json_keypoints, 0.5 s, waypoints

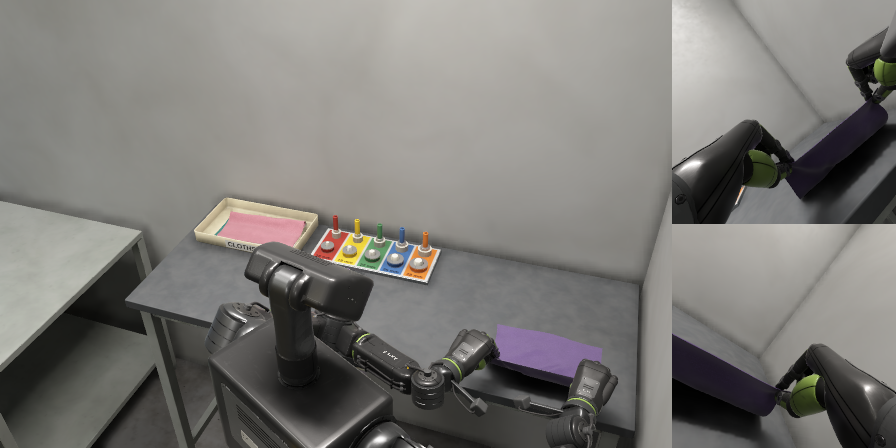R 606 -231 84, 70 17 -69, 67 16 72, 0, tips 13 36 124, 17 48 124, 7 45 63, -11 43 56, -22 42 51. L 516 -47 86, 73 3 -68, -68 -4 -73, 0, tips 12 -42 124, 21 -49 125, 7 -45 62, -10 -43 56, -22 -42 51. Base. Camera -400 -605 1172, 53 62 -57, 74 -67 -5
{"right": {"points": [521.4, -250.9, 166.6, 599.2, -232.3, 76.7, 612.6, -229.0, 91.2], "thumb": [12.5, 36.5, 124.2], "index": [17.2, 47.7, 124.4], "middle": [6.7, 44.7, 63.0], "ring": [-10.5, 43.2, 55.7], "little": [-22.0, 41.7, 51.0]}, "left": {"points": [428.6, -50.2, 168.2, 509.6, -47.5, 79.1, 523.2, -46.7, 93.7], "thumb": [12.4, -42.1, 124.2], "index": [20.8, -49.3, 125.3], "middle": [6.6, -45.3, 62.3], "ring": [-10.0, -43.2, 56.3], "little": [-22.2, -41.8, 51.3]}, "base": [0.0, 0.0, 0.000]}

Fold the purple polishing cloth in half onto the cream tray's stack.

{"right": {"points": [524.8, -249.3, 171.1, 602.0, -230.1, 80.7, 615.8, -226.8, 95.5], "thumb": [17.1, 52.0, 119.2], "index": [20.1, 33.3, 118.7], "middle": [6.7, 44.7, 62.9], "ring": [-10.7, 43.6, 55.4], "little": [-21.6, 41.7, 51.0]}, "left": {"points": [432.3, -48.0, 173.7, 512.5, -45.0, 84.0, 526.3, -44.3, 98.6], "thumb": [16.3, -56.9, 118.8], "index": [19.3, -34.2, 118.4], "ring": [-10.1, -43.4, 56.5], "little": [-21.8, -41.9, 51.4]}, "base": [-0.1, 0.0, 0.000]}
